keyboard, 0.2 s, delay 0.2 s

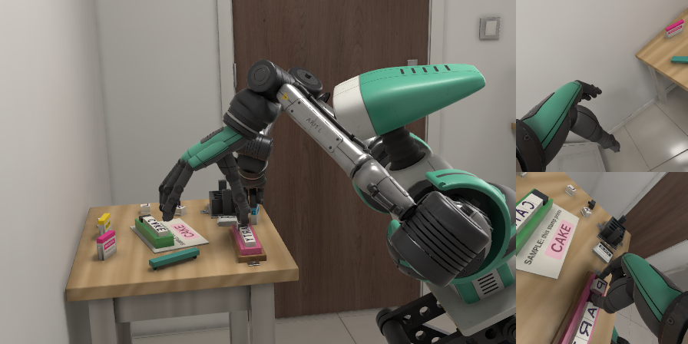R -49 465 1411, 0 100 -1, -17 1 99, 20, tips 15 22 124, 15 71 126, 6 43 69, -10 40 61, -22 40 54. L -88 302 988, 0 100 -1, 100 0 4, 96, tips 15 12 123, 21 -106 124, 4 -106 125, -13 -107 122, -28 -104 102. Camera 501, -1 24 97, 100 3 0

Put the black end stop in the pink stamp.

R> r2 s4 k8 l1 z2 thumb 0 1 0 ring 0 0 1 little 0 0 1
